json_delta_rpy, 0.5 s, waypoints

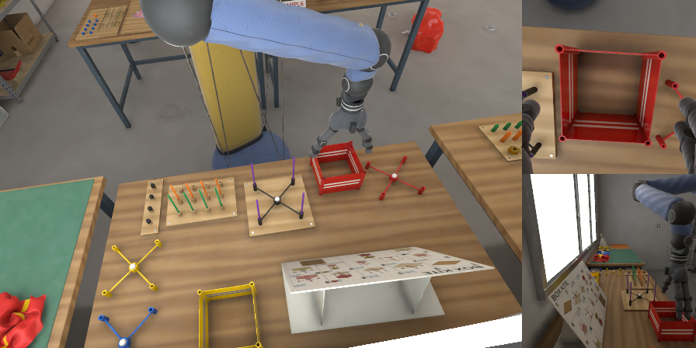R 696 18 153, 0 0 -100, 41 91 0, 152, tips 0 -92 176, 15 91 178, -15 90 178. Base. Camera 1109 -500 869, -53 27 -80, 53 85 -7

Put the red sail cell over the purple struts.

{"arm": {"position": {"x": -0.4, "y": -1.8, "z": -51.1}, "thumb": {"thumb_x": 0.0, "thumb_y": 0.9, "thumb_z": 0.3}, "index": {"index_x": 0.0, "index_y": -0.1, "index_z": 0.1}, "middle": {"middle_x": 0.0, "middle_y": 0.6, "middle_z": 0.4}}, "base": {"forward": 0.0, "left": -0.1, "turn_left": 0.0}}
